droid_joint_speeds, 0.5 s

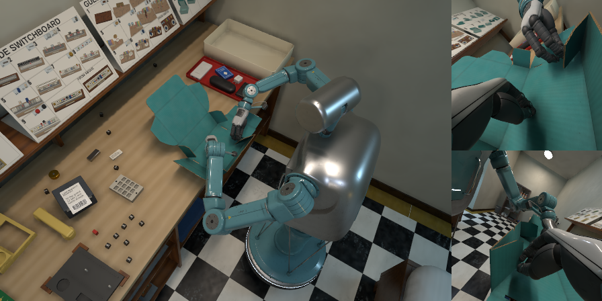R joints 88 48 -96 100 136 -43 -59, 445 -75 844, -22 36 -91, 12 93 34, 3, tips 15 37 124, 21 55 125, 4 56 125. L joints 55 29 -52 109 44 -69 12, 519 45 816, 6 -6 -100, -67 74 -9, 0, tips 15 -49 122, 22 -47 124, 7 -49 124. Torso joints 215. Base. Camera 121 792 2017, 23 -53 -81, -86 -50 8

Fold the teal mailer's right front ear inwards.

[0.03, -0.08, -0.05, -0.02, -0.03, -0.03, 0.14, 0.96, 0.000, 0.000, 0.000, -0.003, 0.001, 0.001, 0.000, 0.000, 0.000, 0.00, 0.00, 0.00, 0.00, 0.00, 0.00, 0.00, 1.00, 0.000, 0.000, 0.000, 0.000, 0.000, 0.000, 0.000, 0.000, 0.000, 0.000, 0.000, 0.000, 0.000]
